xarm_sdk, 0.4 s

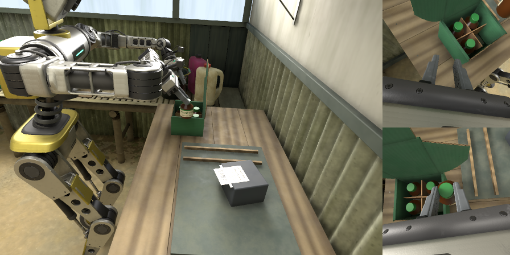R 477 25 181, 67 0 -74, 0 -100 0, 28. L 469 284 152, 42 -53 -74, -78 -63 0, 29. Base. Camera 403 -837 581, 10 85 -52, 100 -8 5
right.set_servo_cartesian([477.0, 24.6, 181.1, -180.0, -41.9, -0.3])
right.set_gripper_position(218)
left.set_servo_cartesian([469.3, 284.1, 151.8, 179.7, -42.2, -51.1])
left.set_gripper_position(225)
base.move(0.0, 0.0, 0.0)

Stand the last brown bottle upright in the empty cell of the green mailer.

right.set_servo_cartesian([460.0, 91.3, 178.9, -180.0, -41.9, 1.2])
right.set_gripper_position(179)
left.set_servo_cartesian([469.3, 284.0, 152.4, 179.7, -42.3, -51.1])
